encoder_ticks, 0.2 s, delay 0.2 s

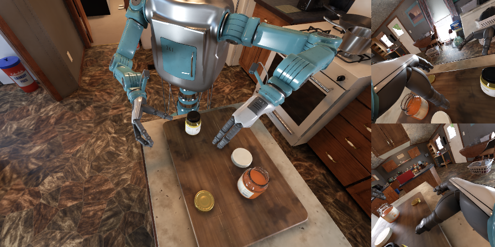R joints 56 3 -54 87 29 -39 91, 560 177 116, 0 94 -34, 100 0 0, 96, tips 15 -13 123, 21 106 124, 4 107 125. L joints 138 86 -120 107 101 -51 11, 500 381 171, 11 -27 -96, -96 20 -17, 96, tips 15 9 124, 21 -103 125, 4 -103 125. Torso joints 286. Camera 818 404 576, -55 -28 -79, -48 88 2
2687,2082,1434,3041,2373,1602,3079,96,15,-13,123,21,106,124,4,107,125,3619,3031,684,3270,3198,1473,2171,96,15,9,124,21,-103,125,4,-103,125,286

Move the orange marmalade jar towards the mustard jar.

2686,2081,1435,3042,2371,1601,3080,96,15,-13,123,21,106,125,4,107,125,3614,3046,701,3265,3059,1459,2399,96,15,10,124,21,-103,125,4,-103,125,286
